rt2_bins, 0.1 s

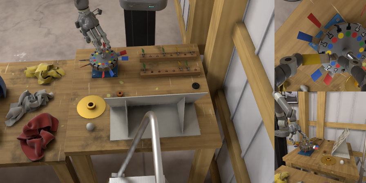R 515 -203 138, 13 13 -98, 65 74 19, 68, tips 0 -46 176, 30 95 176, 0 45 178, -30 95 176. Base. Camera 1717 162 1217, -63 -7 -77, -8 100 -3

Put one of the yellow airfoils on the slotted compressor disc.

0 127 124 122 128 128 130 166 128 128 128 128 128 128 128 128 128 128 128 128 128 128 128
